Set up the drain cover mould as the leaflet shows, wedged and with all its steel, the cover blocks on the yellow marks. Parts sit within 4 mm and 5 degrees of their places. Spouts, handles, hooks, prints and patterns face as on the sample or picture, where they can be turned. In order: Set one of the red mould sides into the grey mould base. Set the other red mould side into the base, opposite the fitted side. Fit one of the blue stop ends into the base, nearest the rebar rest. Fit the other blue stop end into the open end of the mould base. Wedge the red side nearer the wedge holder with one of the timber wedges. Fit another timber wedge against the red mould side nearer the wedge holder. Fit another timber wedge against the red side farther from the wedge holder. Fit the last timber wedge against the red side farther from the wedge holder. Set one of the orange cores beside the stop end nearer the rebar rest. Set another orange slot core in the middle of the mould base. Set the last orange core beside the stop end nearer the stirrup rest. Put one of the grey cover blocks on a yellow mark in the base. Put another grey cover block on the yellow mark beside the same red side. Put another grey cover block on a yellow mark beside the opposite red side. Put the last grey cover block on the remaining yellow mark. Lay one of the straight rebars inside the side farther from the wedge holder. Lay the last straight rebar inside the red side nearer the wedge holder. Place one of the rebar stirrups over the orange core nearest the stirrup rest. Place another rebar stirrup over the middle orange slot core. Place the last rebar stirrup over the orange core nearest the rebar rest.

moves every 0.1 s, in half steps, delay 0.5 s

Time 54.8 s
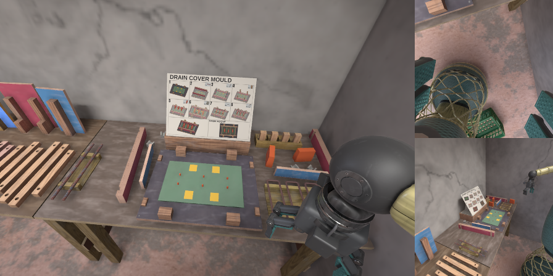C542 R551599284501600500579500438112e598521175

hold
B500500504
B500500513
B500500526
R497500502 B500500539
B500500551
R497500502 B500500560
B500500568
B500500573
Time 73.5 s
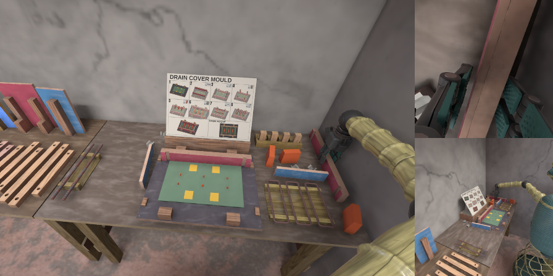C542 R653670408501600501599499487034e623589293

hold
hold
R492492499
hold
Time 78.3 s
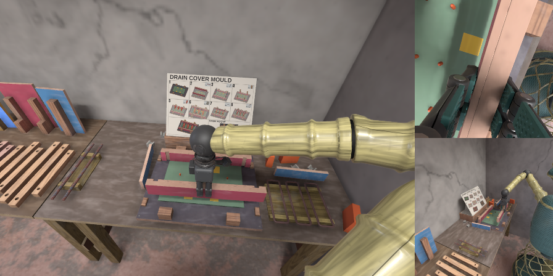C542 R502648348501600501492501400027e603548299

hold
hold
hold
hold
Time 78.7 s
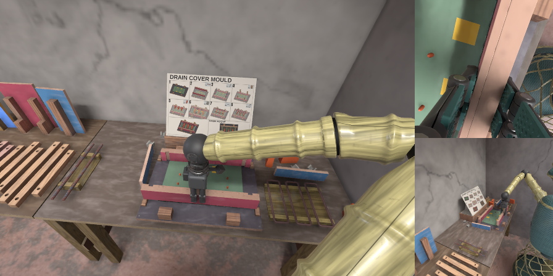C542 R499654347501600500491500400027e600548303

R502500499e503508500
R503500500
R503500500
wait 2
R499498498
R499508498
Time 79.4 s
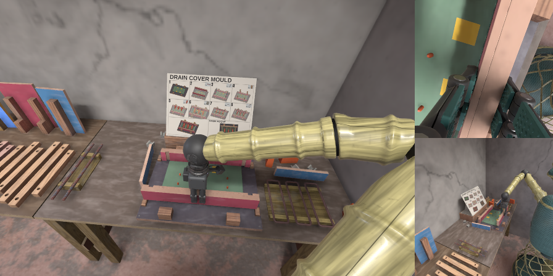C542 R500654347501600500491500400027e601549303

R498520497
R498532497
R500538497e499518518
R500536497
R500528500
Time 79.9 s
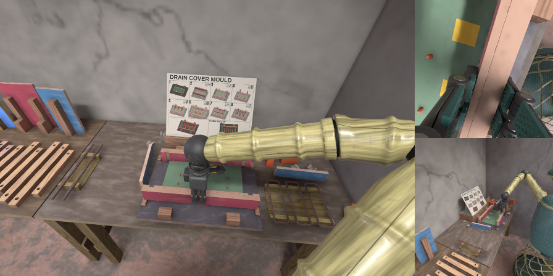C542 R500655347501600500491500400027e601550303

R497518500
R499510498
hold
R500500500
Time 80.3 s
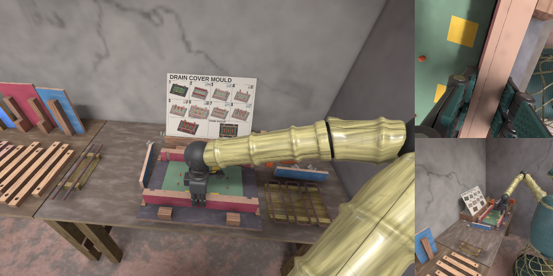C542 R500663347501600500491500400027e600552307

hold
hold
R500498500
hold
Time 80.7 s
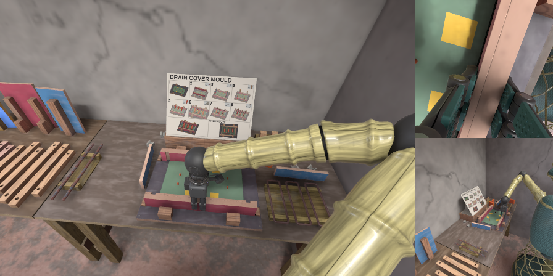C542 R500666347501600500491500400027e599553309

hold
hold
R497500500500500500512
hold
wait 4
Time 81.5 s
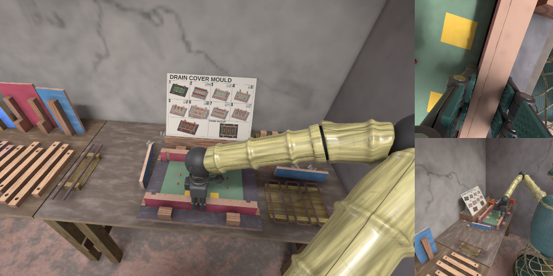C542 R500666347501600500491500400027e599553309

R500488500
R499474498
R492452499500494500500
R481438502500486500497e498480484
R464440502500472500500e484480502
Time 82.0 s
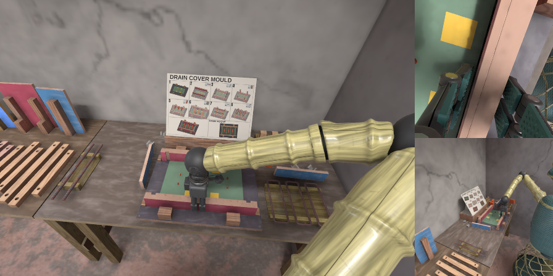C542 R500666347501600500491500400039e599553309

R447456503500456500500e468480524
R428476511500444500500e447482550
R416492521500438500500e432490566
R413498534500434500500e427498573
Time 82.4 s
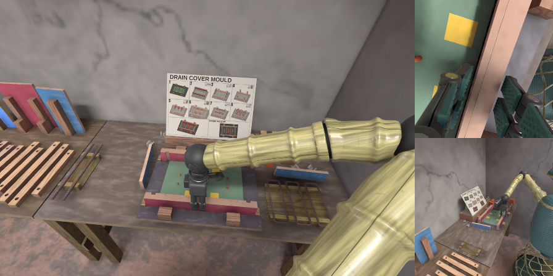C542 R499659347500600500494500400039e599549305

R417500543498434501500e431508572
R420500550498436501500e436516568
R423502554501436502500e435520564
R425502557501434502500e439522559
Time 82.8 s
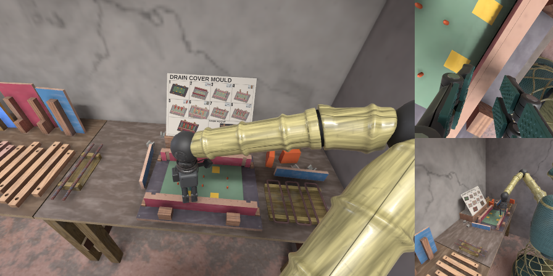C542 R484650349501600501534500406036e588545315

R425500557501434502500e438526557
R426502558501434502500e438530554
R429502559501436502500e440530550
R434504555501444502500e444530545
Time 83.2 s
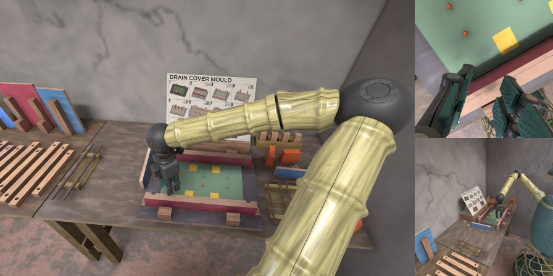C542 R468650358501600500570499428036e573548330

R440506550500454500500e447528540
R452510539500470500500e456522531
R463512531501482502500e464516522
R477514520e478512514
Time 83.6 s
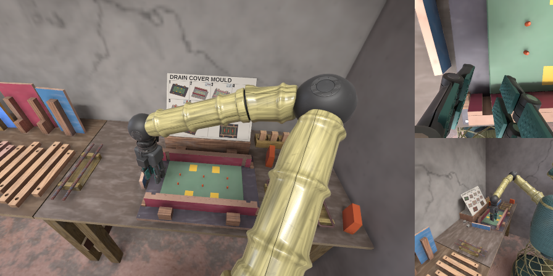C542 R451650371501600500597499476036e560554342

R488512511
R495508504
hold
hold
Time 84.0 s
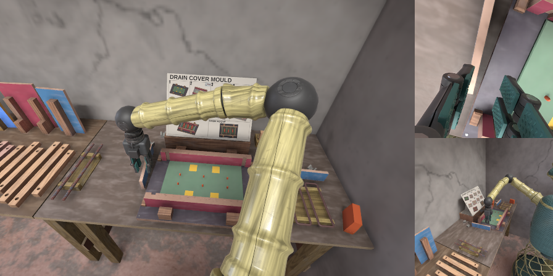C542 R440652380501600500600499501036e550559349

hold
R502510499
R502522496500498500500
R502528496
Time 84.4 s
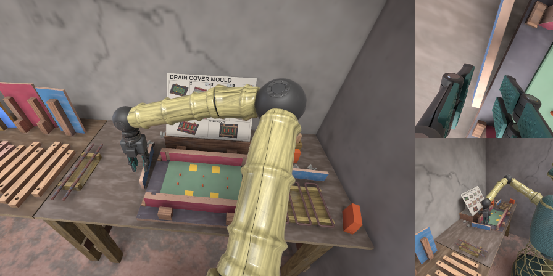C542 R438654382500600500600500501036e548560350

R500532497e499516508
R499546498e497526512
R499560498e494530515
R500550500e494524512
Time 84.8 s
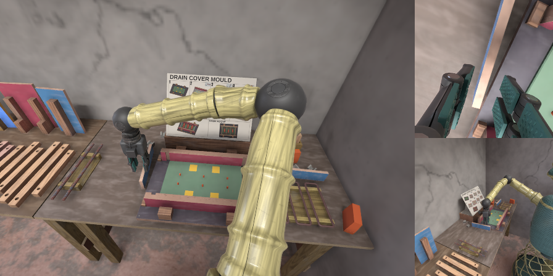C542 R438657381500600500600500502036e548561350

R500526500e498512507
R499508498
hold
hold
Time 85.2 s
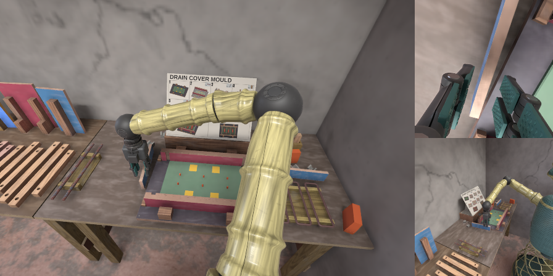C542 R438666381500600500600500502036e547565353

R500498500500500500472
hold
hold
hold
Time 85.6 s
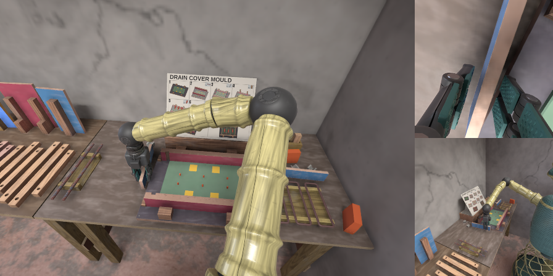C542 R438670381500600500600500502036e546567354

hold
hold
hold
hold
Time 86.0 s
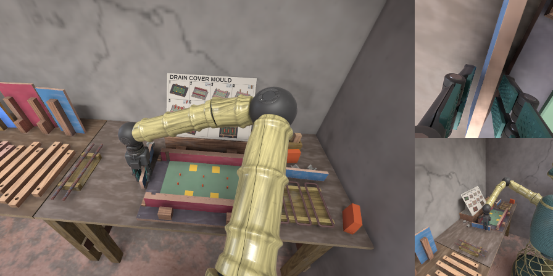C542 R438670381500600500600500502013e546567354

R500488500
R500474500
R500450497e510476487
R504428495503502500500e516468481
R512414489502504499500e524458472
R522412479500508500500e532456466
R536428468500508500500e544460462
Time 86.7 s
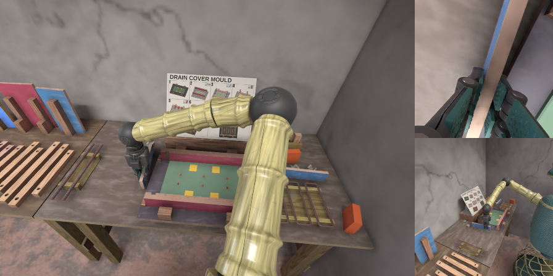C542 R438668381500600500600500502013e547566353

R547450459500508500500e553468460
R554476452499508498500e555482463
R555494451499508498500
R546508458499506498500
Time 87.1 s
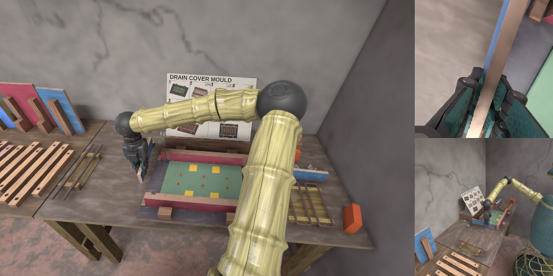C542 R441651378500600501600500499013e552557347

R536514468499504498500
R520518480
R508514491
R503506498
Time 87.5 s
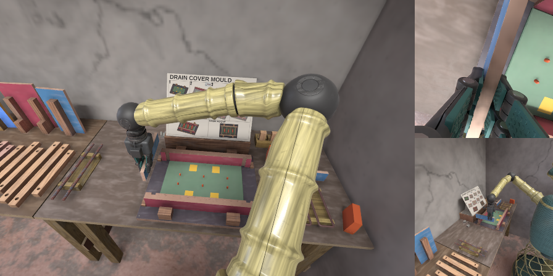C542 R450644370500600501600500494013e563553339

Re506508501
hold
hold
R497500500
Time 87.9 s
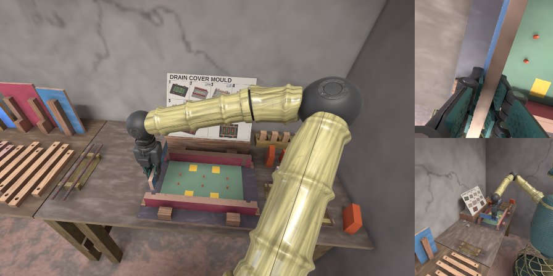C542 R457647364501600501600499491013e568553337

R496504498
R496508498501500502500
R496510498500500503500
R499510498
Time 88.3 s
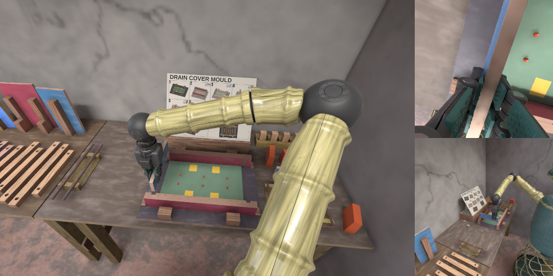C542 R457648364501600501600499491013e568554337

R500512500
R500512500
R500510500
R499510498
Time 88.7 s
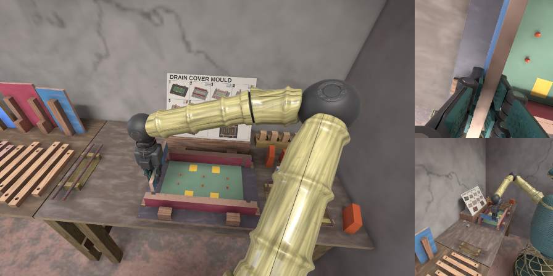C542 R457649364500600500600500491013e568554337

R499508498
R500504500
hold
hold
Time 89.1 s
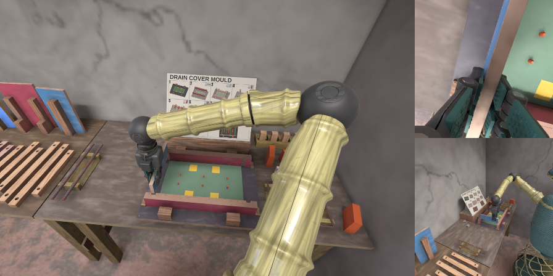C542 R457651364500600500600500491013e568555338

hold
R497510500
R497524500e496514511
R500538500e494522515
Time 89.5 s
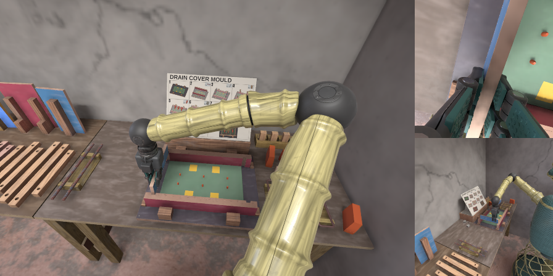C542 R457653364500600500600500491013e568556338

R500546500e494520515
R500542500e495520514
R500532500
R502522499
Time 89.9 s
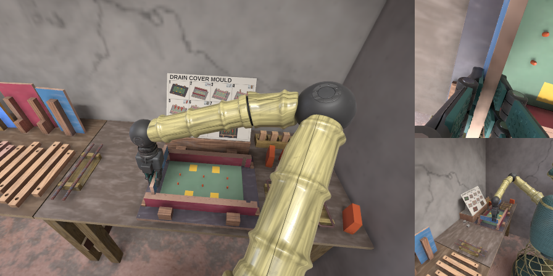C542 R456655364500600500600500491013e567557339

R500514500
hold
hold
R500500500
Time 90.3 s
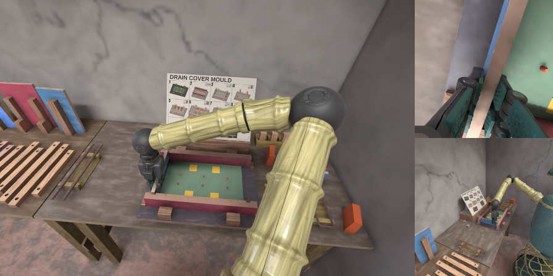C542 R457664364500600500600500491013e566561342

hold
hold
hold
R500500500500500500512
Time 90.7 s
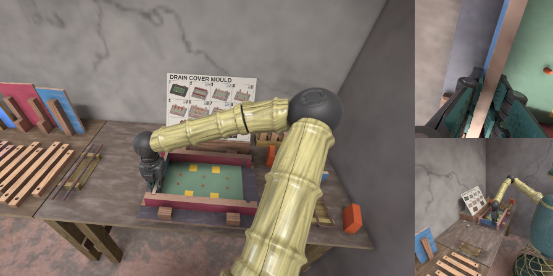C542 R457666364500600500600500491013e566561343

hold
hold
hold
hold
hold
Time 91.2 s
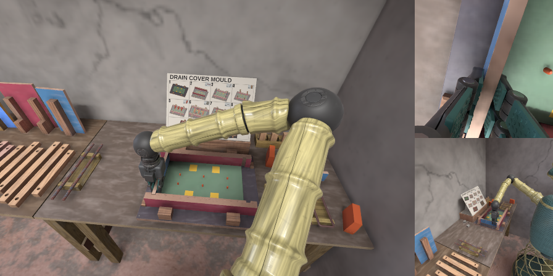C542 R457666364499600500600501491023e566561343

R499488498500500500510
R499476498
R503454500500502500500e511482484
R512438503500504500500e519476476
R538440507500508500500e538478464
R562456509499514498500e559488455
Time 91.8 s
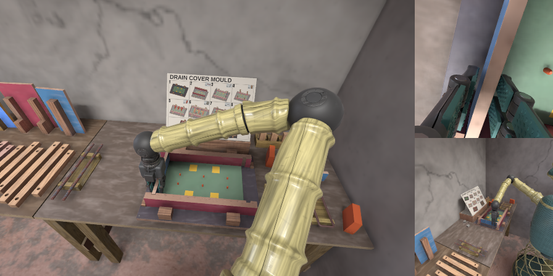C542 R457665364499600500600501491025e566561342

R582476513500524500500e570502450
R596492518500530500500e576508445
R599498518499534498500e576512445
R598498516499536498500e571514444
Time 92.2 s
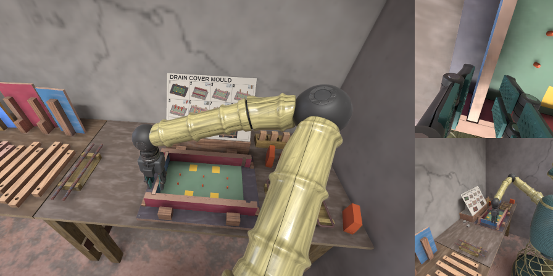C542 R460653364499600500599501488035e571556337

R596500518502536499500e569516443
R598500516502536499500e564518442
R598500516499538498500e561520441
R596500518499538498500e557522442
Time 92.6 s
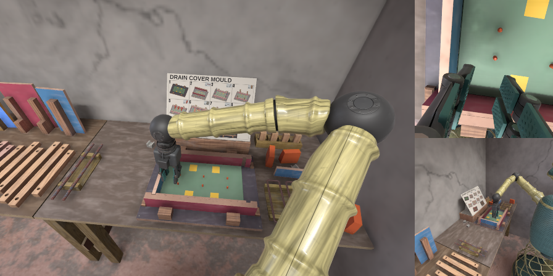C542 R480650368499600500595501468035e587558325

R596500518500536497500e552520443
R596500518500536497500e551524444
R596500518500536500500e546526445
R597500519500536500500e543526445
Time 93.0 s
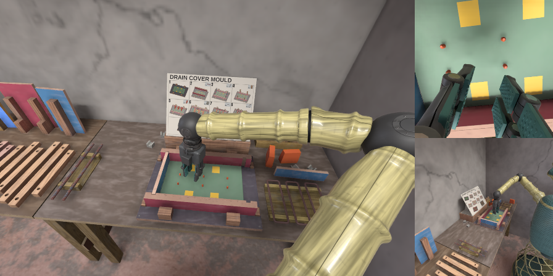C542 R498650371499600500585501447035e602562312

R596500518500536497500e539526448
R595498516500536497500e534526452
R595498516500536497500e532526453
R596500518500536497500e531526454
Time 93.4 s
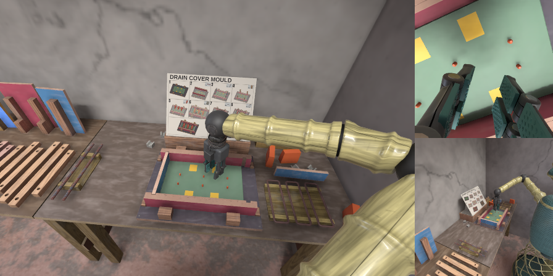C542 R519650374499600500567501426035e613567300

R596500518499536498500e525526461
R594498519500536500500e523522460
R593500517500536497500e521524464
R596498518500536497500
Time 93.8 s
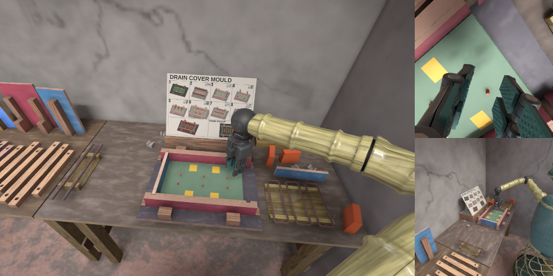C542 R540650378499600501544501410035e621574288

R599498518499534498500
R600498520502532499500
R592502518502524499500
R584504514500518497500e509520486
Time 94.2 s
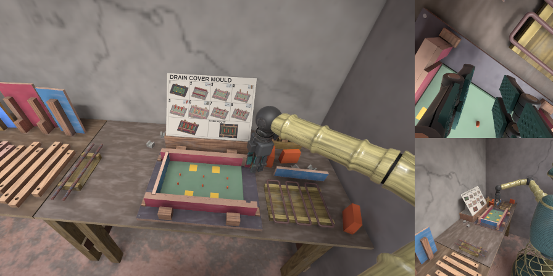C542 R564650382499600501515501401035e626579280

R567508512500512497500
R549512508
R529512505
R512512503
